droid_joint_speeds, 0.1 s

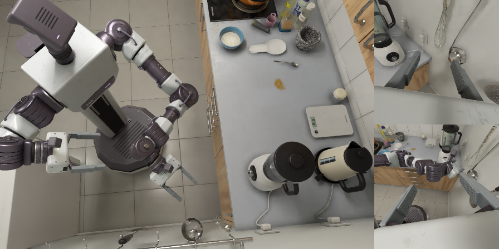R joints 123 72 -54 144 -66 26 -56, 375 -163 1356, 56 64 -53, 82 -50 26, 104. L joints 66 5 -68 101 -1 -95 61, 657 -68 1171, 93 -1 -37, -6 -99 -14, 72. Torso joints 788. Camera 684 -117 2120, -19 24 -95, 77 64 1

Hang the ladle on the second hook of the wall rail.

[0.01, -0.01, 0.00, 0.00, 0.00, 0.00, 0.01, 0.00, 0.00, 0.01, 0.00, 0.01, 0.00, 0.00, 0.00, 0.31, 0.000]
